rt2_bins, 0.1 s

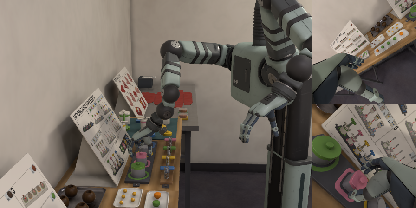R 530 -33 40, 0 0 -100, 95 -33 0, 56, tips 12 4 105, 20 73 106, 5 73 106, -8 34 52. L 307 471 273, 0 0 -100, -100 0 0, 81, tips 13 10 103, 18 -89 104, 3 -89 105, -11 -90 102. Base. Camera 805 1329 625, -23 -94 -26, -97 25 -2

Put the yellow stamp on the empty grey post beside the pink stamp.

0 128 128 128 128 128 128 76 128 128 128 128 128 128 128 128 128 128 128 128 128 128 128 128 128 128 0 128 128 128 128 128 128 128 128 128 128 128 128 128 128 128
